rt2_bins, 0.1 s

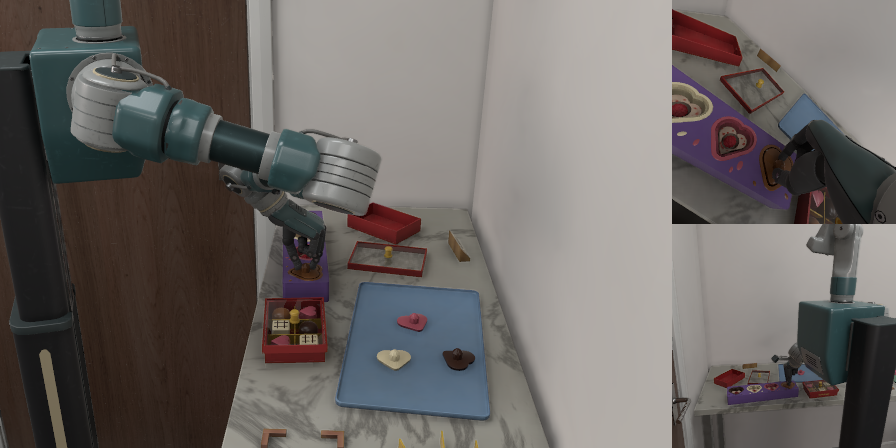R 383 -6 63, 1 -2 -100, 98 -21 1, 4, tips 15 34 125, 15 61 126, 7 45 65, -10 42 58, -21 41 53. Base. Camera 97 -1210 716, 25 87 -42, 96 -27 1

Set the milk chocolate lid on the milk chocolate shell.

0 128 128 127 128 128 128 242 128 124 129 128 132 129 128 128 128 128 128 128 128 128 128 128 128 128
